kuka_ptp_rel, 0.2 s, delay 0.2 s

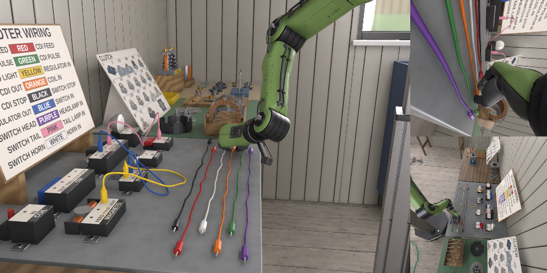R joints -50 49 102 -102 83, -10 -546 9, -80 -21 -56, 22 -97 6, 3, tips 13 35 123, 15 62 124, 7 44 72, -10 40 65. Torso joints 772. Base. Camera 999 -177 358, -87 -40 -28, -42 91 0

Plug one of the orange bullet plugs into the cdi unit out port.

PTP_REL {A1 -1.33, A2 1.04, A3 1.99, A4 -1.68, A5 0.96}
GRIP(0.0)
SET_middle({middle_x 0.0, middle_y 0.0, middle_z -1.1})
SET_ring({ring_x 0.0, ring_y 0.0, ring_z -2.1})
